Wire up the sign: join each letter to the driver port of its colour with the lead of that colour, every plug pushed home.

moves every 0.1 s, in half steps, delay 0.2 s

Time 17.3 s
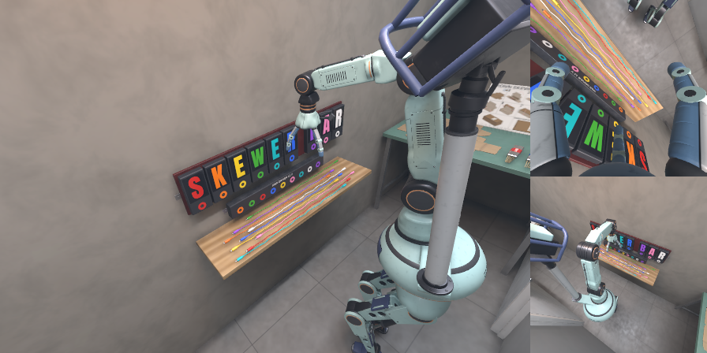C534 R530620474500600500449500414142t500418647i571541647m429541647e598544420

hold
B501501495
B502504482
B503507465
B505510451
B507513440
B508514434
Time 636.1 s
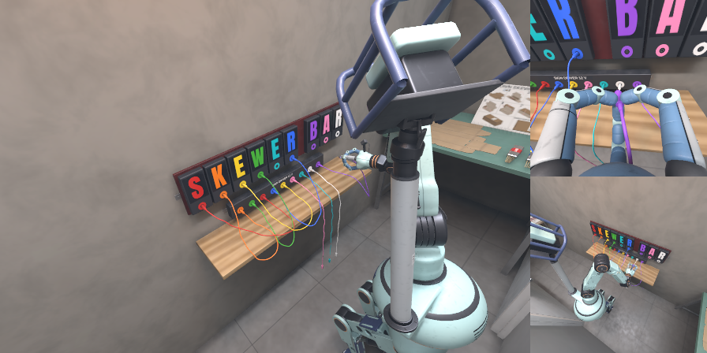C534 R577663517431519570565557550006t500490631i510506632m490505633e603574435

R440510581491512531500
R447508572494510523500
R456506558498506514500
R469504541
R482502523500502502500
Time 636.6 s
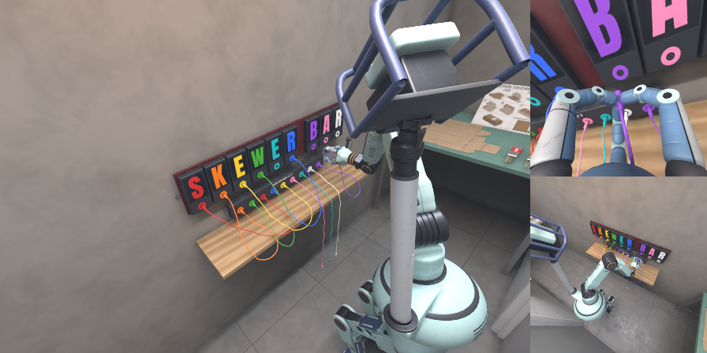C534 R562664537433507574551577539006t500490631i510506632m490505633e596585449

R492502509
hold
R500500500
hold
hold
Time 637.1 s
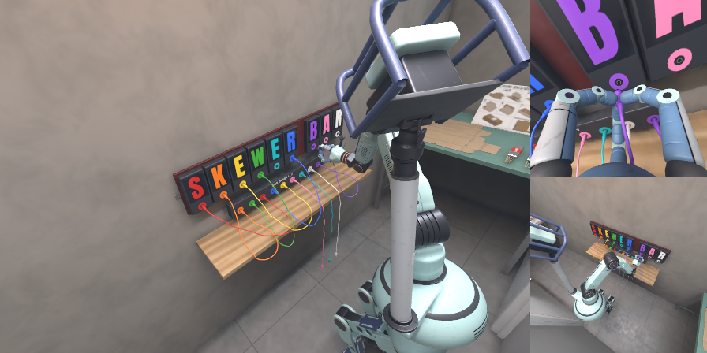C534 R556665545434504575548580537006t500490631i510506632m490505633e594588452

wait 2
R495500507498504498500t500521482i471484468m529484467
R488500512497510495500t500522480i470483465m530483464
R483500515495514495500t500523479i470483464m531483463
R481500519495514495500
R480500521497510495500
R485500520
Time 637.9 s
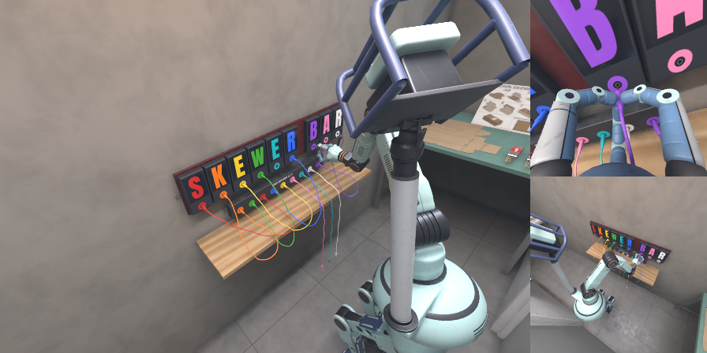C534 R555665547438507578551579533006t500490631i510505632m490506633e591587450

R487500518
R485502520
R487502518
R487502518
R487502520
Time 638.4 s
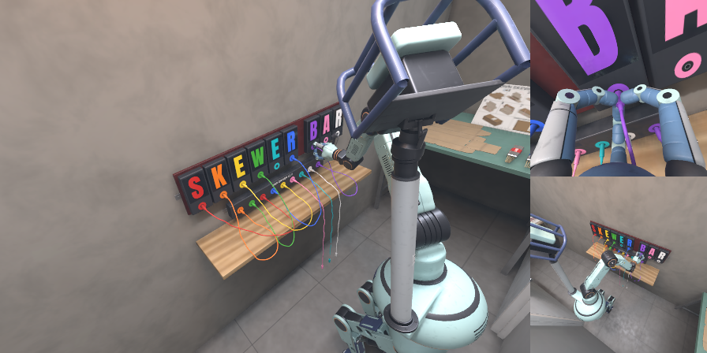C534 R551665552443510582555579529006t500490631i511506632m490506633e589587450

hold
hold
R495502507
R502500500
R502500498
hold
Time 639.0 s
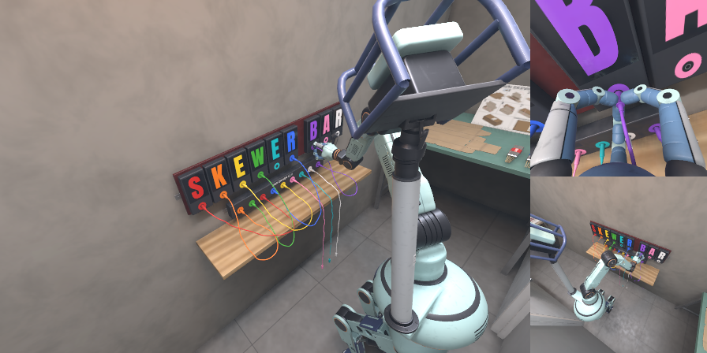C534 R551665552443510582555579528006t500490631i511506632m490506633e589587450

hold
Rt500512491i481489484m519489484
Rt500500499i499500500m501500500
Rt500498500i501501500m499501500
Rt500496500i503503500m497503500
Rt500489500i508505499m491506499
Rt500479502i520512500m480512500
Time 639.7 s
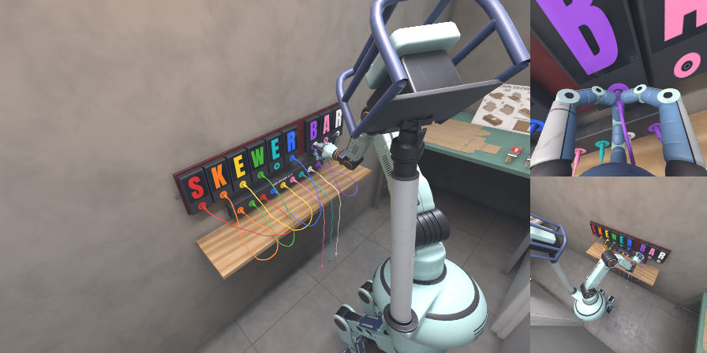C534 R551665551443510582555579529008t500489631i512506633m489506634e589587450

Rt500481504i517510503m482510502
Ri511506503m489506503
Rm497502502
Rm500500501
R505500495
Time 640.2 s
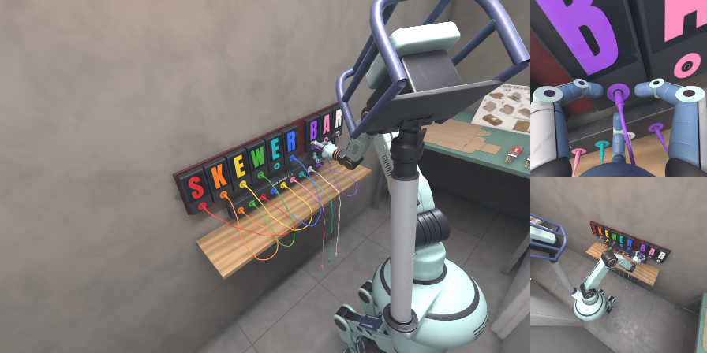C534 R551665552443510582555579529052t500467635i530517635m470517635e589587450

R511500486
R523500473
R533500459
R541500446501498496500
R547500437504494488500
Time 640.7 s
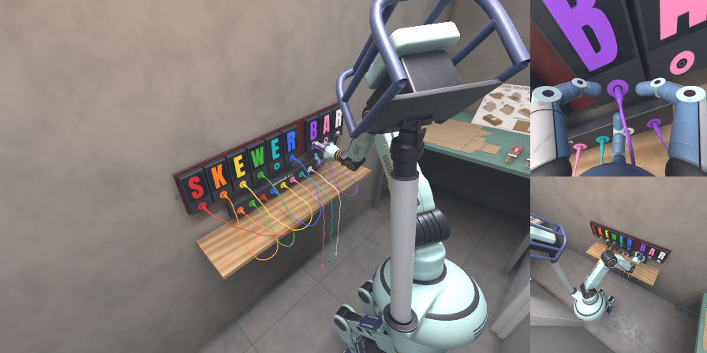C534 R553665549443510582555579529053t500466635i530517636m470517636e590586449

R550502433505490481500
R551504425507486473500
R549512427507484469500
R545526435508486467500
R540548444508488465500
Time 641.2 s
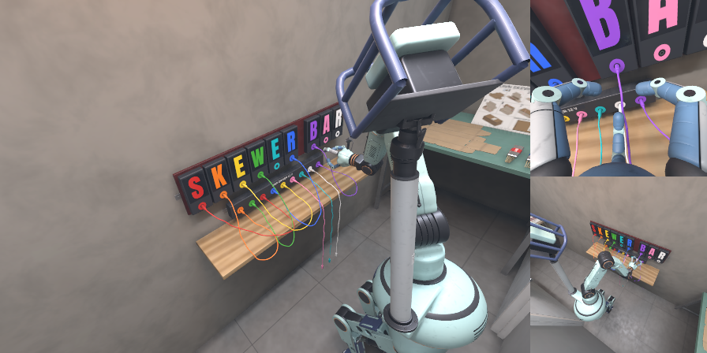C534 R566665531439515578563569535053t500466635i530517636m470517636e596578441

R535568451506488464500
R529580460506490464500
R529588462506490464500
R529592462506488464500
R529592462506486464500
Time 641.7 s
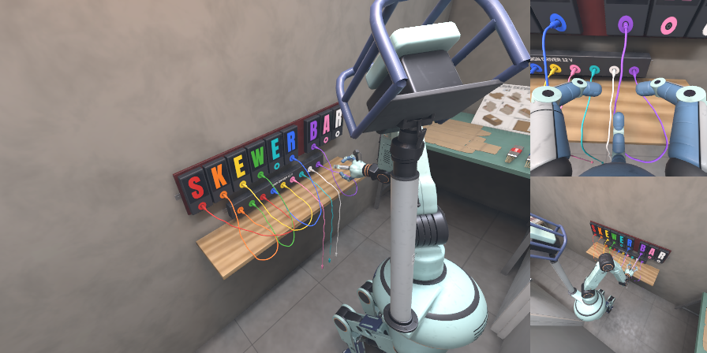C534 R576677517438528573576546546053t500466635i530517636m470517636e602579443

R529592462506486466500
R529592462506484466500
R531592463506482466500
R531592463505482468500
R531594461505480468500
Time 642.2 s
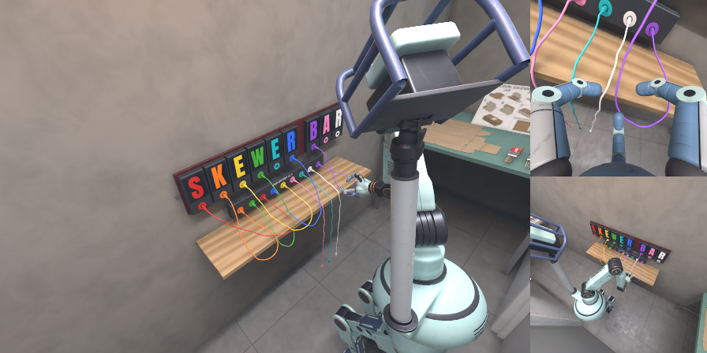C534 R585706505442545568579514559053t500466635i530517636m470517636e609591456

R529594462507478471500
R529594462509478473500
R531594463509478471500
R531592463509478473500
R531594461511476473500
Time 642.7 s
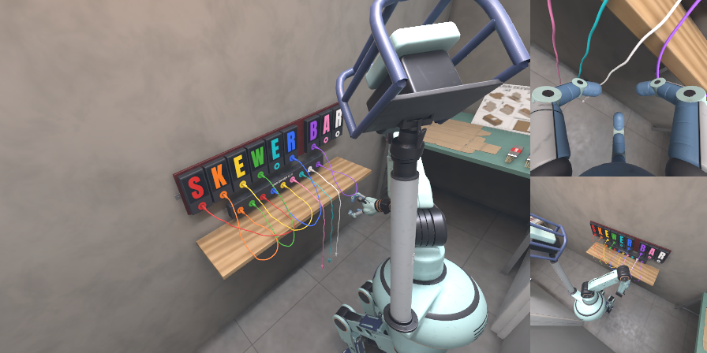C534 R593732494444557560566488574053t500466635i530517636m470517636e619611469

R524592465511476473500
R516590476511476473500
R504588490511476473500
R491586505509478473500
R482586513507478471500
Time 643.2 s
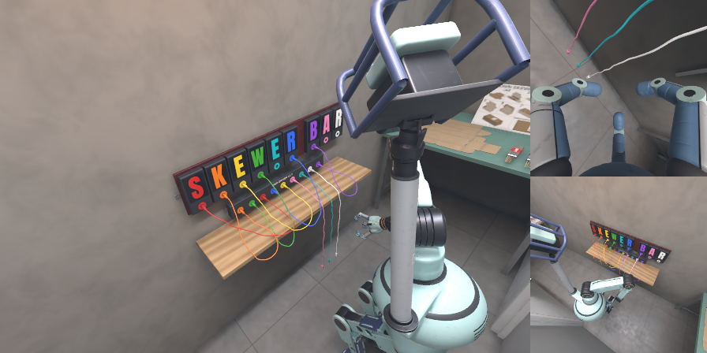C534 R600758484446565554542465584053t500466635i530517636m470517636e628634476

R477588516507478469500
R475588518509478471500
R475590518509478471500
R474590520509478471500
R474594520511480469500
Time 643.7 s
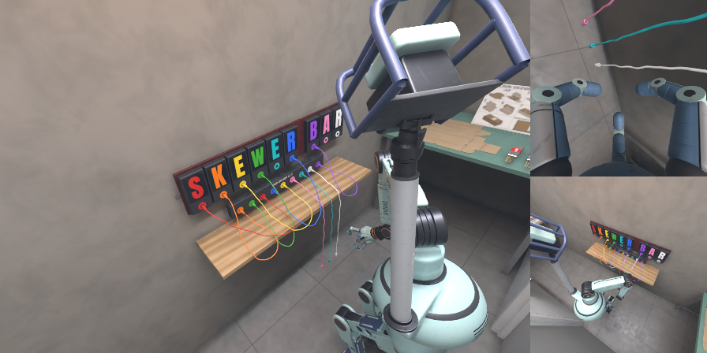C534 R596783487453574549512451586053t500466635i530517636m470517636e617653480

R474594520511480471500
R475596518511480471500
R473598518513480472500
R475592518514482474500
R479580517512484480500
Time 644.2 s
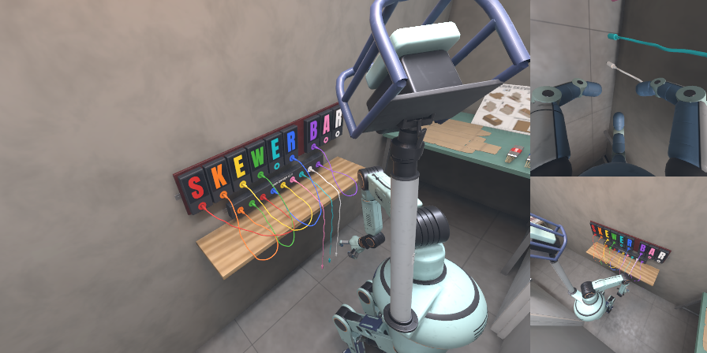C534 R589810493464580548480443580053t500466635i530517636m470517636e601674479

R486556512509490485500
R491530505506496491500
R496510501
R500502502500500500500
hold
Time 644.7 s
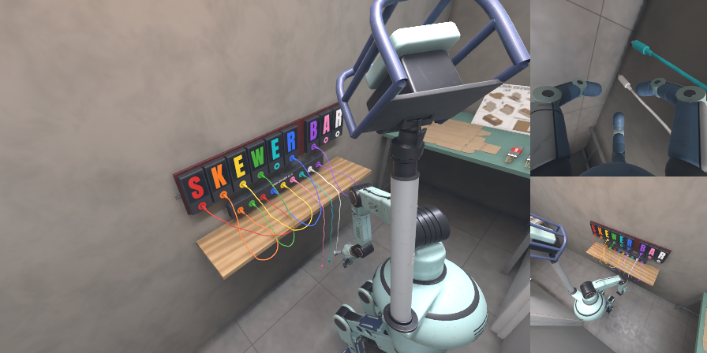C534 R584828496471581552461441571053t500466635i530517636m470517636e593691472

hold
R495502507t500505497i495498497m504497497
R487506516
R482510525
R476514533i497498499m503499499
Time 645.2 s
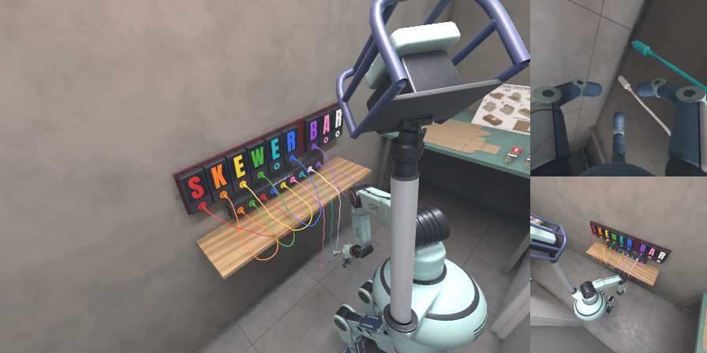C534 R584828497471581552461441570051t500467635i529517635m471517635e592691472

R479520527i496498500m504498500
R487522518t500501500i497498500m504498500
R492524511i496497498m505497498
R497524506t500511495i484491491m516491491
R499518504t500505498i495497497m505497497
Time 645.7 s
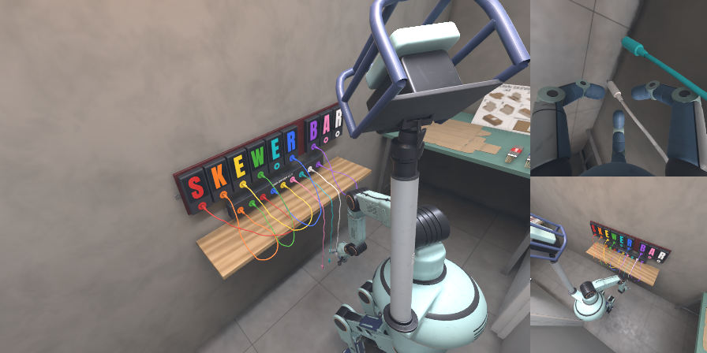C534 R579832504471581552461441571040t500471632i524514633m476514633e590695470

R500512502t500500501i504502502m496502502
hold
hold
hold
Ri501501501
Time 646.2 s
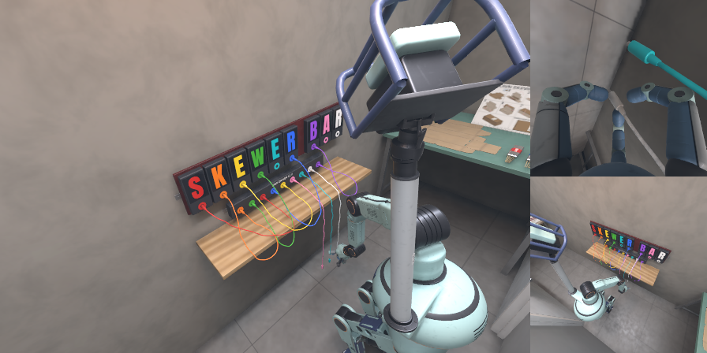C534 R578837505471581552461441571031t500475632i520511631m480511631e590699468

hold
hold
hold
hold
hold
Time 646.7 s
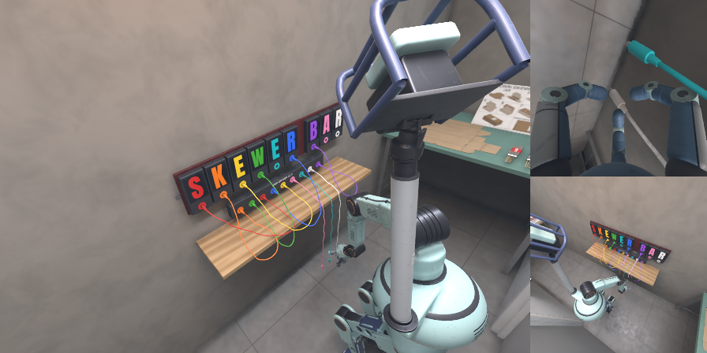C534 R578837505471581552461441571035t500474632i522513633m478512632e590699468

hold
R498500498t500505500i496497500m504498500
R499498496t500506500
Ri495497500m504498500
R500498498t500503500i495498500m504498500
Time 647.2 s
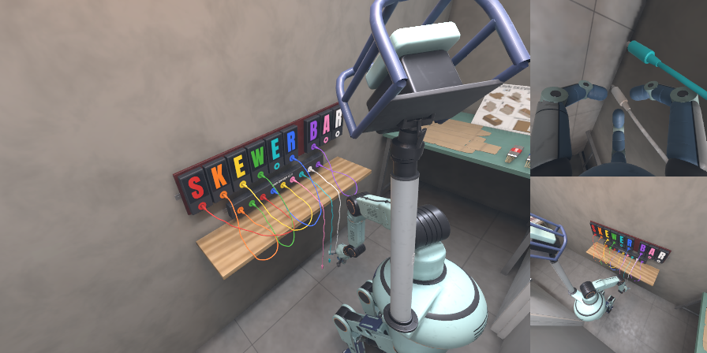C534 R578837505471581552461441571033t500475632i522512633m479512632e590699468

Rt500503500i495498500m504498500
Rt500503500i495497500m504498500
Rt500504500i495497500m504498500
Rt500504500i495497500m504498500
Rt500504500i495497500m504498500
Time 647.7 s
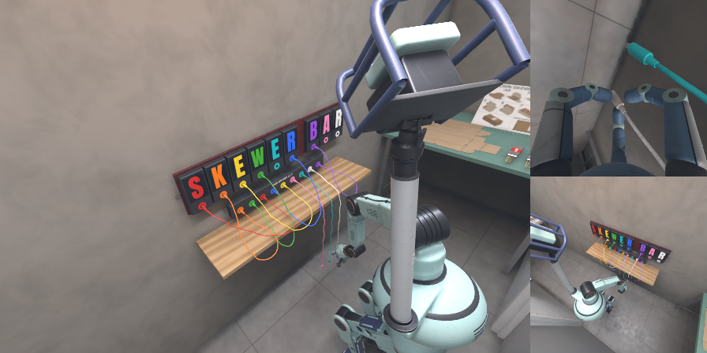C534 R578837504471581552461441571019t500482633i514508633m485509632e590699468

R500498500t500504500i498498499m502499500
R500494500t500500499i499499499m501500500
R500492500t500506495i489494491m510494492
R500488500t500513490i480490482m519489483
R500486502t500517487i476487476m524486477
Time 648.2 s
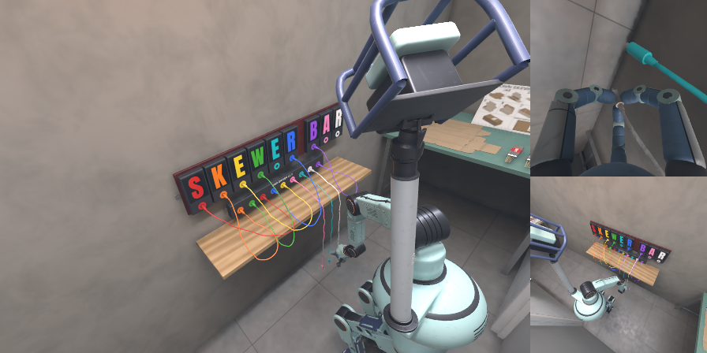C534 R578836504471581552461441571010t500487633i511506634m488507633e590698468

R500492500i477489479m522488479
hold
Ri477489478
hold
hold
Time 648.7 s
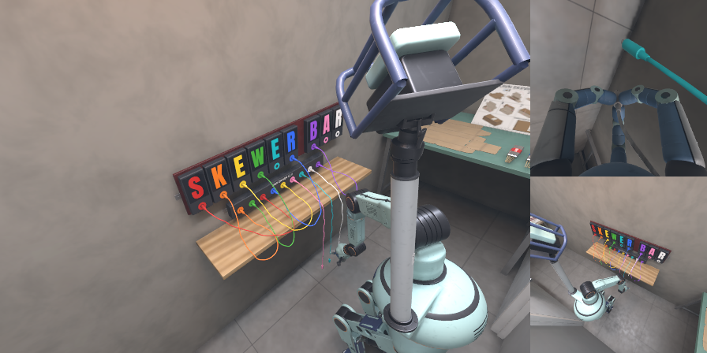C534 R578834504471581552461441571007t500488631i509504632m489506631e589696469

hold
hold
hold
hold
Ri476490478
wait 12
Ri476491478
hold
hold
hold
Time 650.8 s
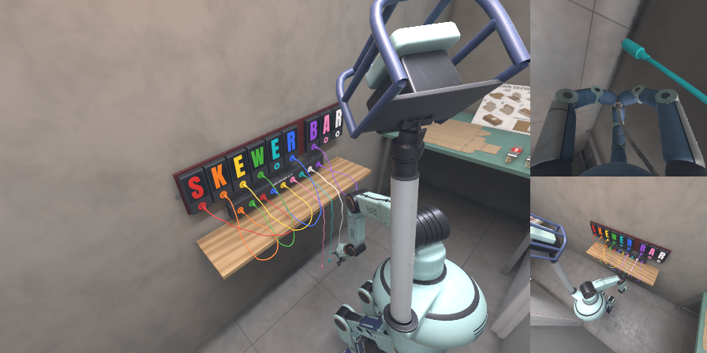C534 R578834504471581552461441571007t500488631i509504632m489506631e589696469

hold
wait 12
R504488501501496496500
R510474502503490492500t500517485i474490475m525486475
R516456503508482489500
R522442502513476486500t500518484m525486474
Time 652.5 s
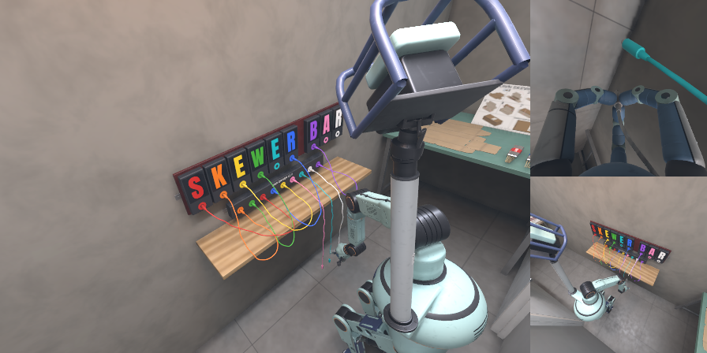C534 R578833504472581551459441570006t500488631i509504632m489506631e589695470

R526430504515472482500
R528428505517472483500
R528426505519472483500
R528426503519472481500
R526428504519474481500
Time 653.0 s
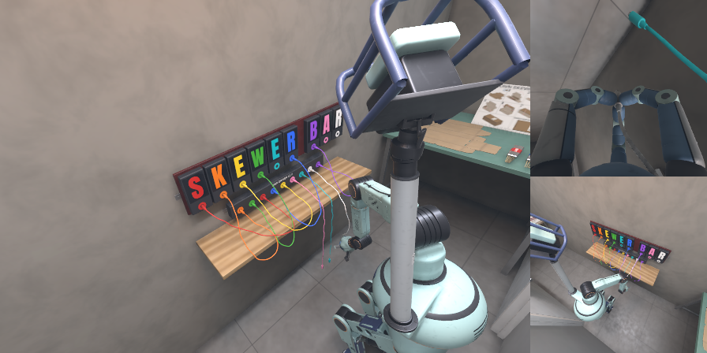C534 R584817505471579555437441551006t500489631i508505632m489506632e594681476

R526428504519474481500
R526430504520476479500
R528430505520476479500
R526430504522476479500t500519485i474485472m526485474
R526432502522478479500
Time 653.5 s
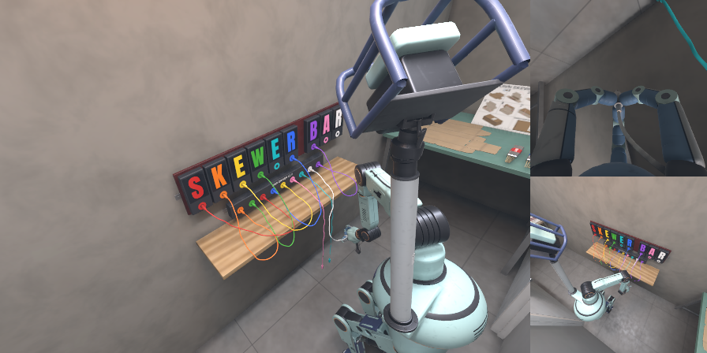C534 R592796506471574561417448523006t500489631i508505632m489506632e600664480

R526434502522478477500
R526432504522478477500
R526432504522480477500t500520483m527485473
R524434504522482477500
R524434504522482475500
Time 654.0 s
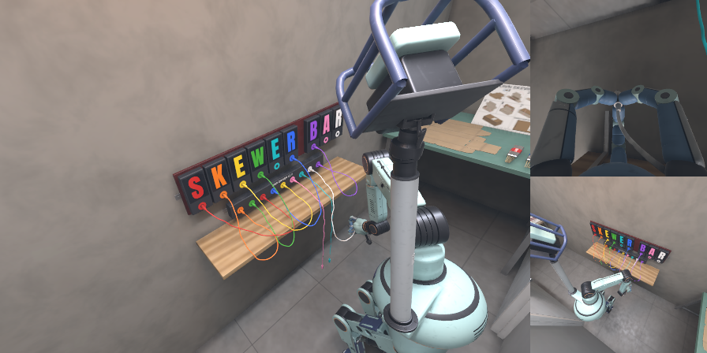C534 R599777508472566569406466494006t500489632i509504632m489506632e607650481

R524436504522482475500
R524436502522484475500
R524436502523484473500i472485471m527484472
R524438504523486473500
R524438504525486474500
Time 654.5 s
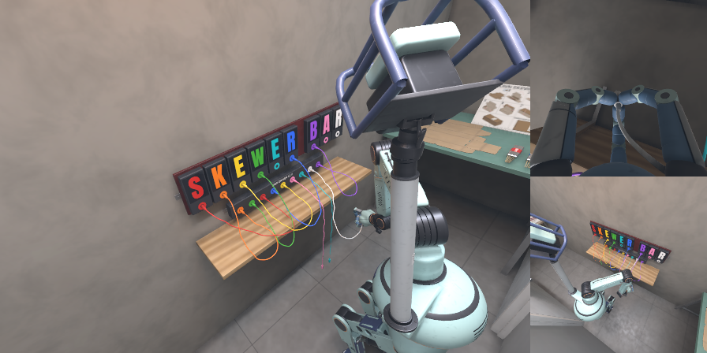C534 R606758509474557578404492474006t500489632i509504632m489506632e613638479

R521436506525486474500
R521430510523486473500
R520420515522486475500
R519418521522486479500
R510448514514490488500
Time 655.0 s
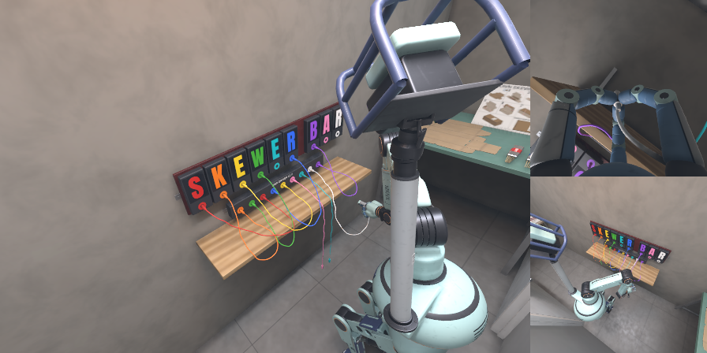C534 R612742510476547585409520463006t500489632i509503633m489506632e618626475

R503484505
hold
hold
hold
hold
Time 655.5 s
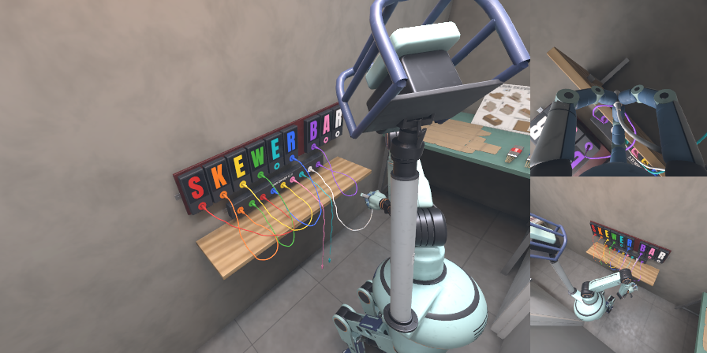C534 R615728513474540588416536459006t500489632i509503633m489506633e621618472

hold
R502494502502498498500
R506458513510492491500
R512420524519486483500
R515408529524482478500
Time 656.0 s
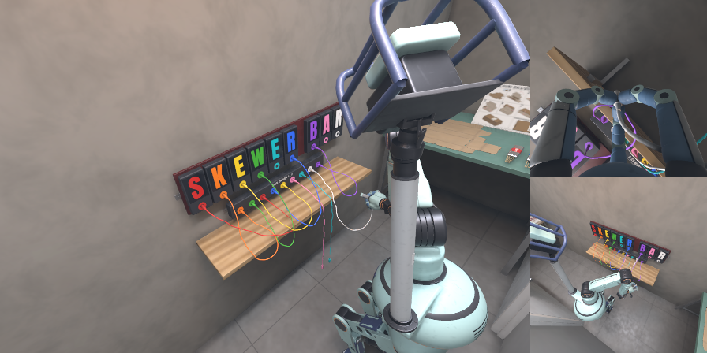C534 R615728513474539588417537459006t500489632i509503633m489506633e621618472

R515410529524482476500
R513412529524484476500
R514416527524484476500
R514420525524486476500
R512422524524486476500
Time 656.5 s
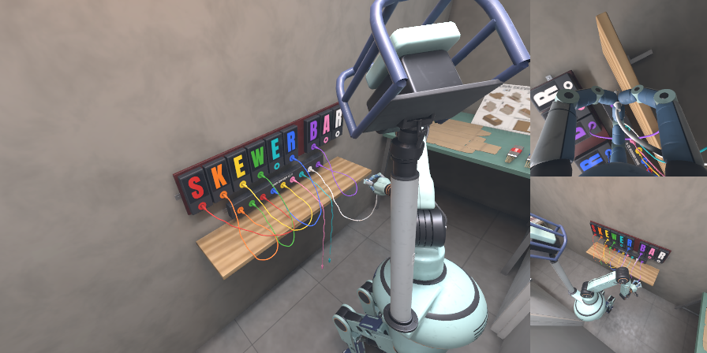C534 R618704521467527591433561458006t500489632i509503633m489506633e624601462

R512422524525486474500
R512424524525486474500
R512426524525486474500
R512430524523488471500
R512432524523488471500
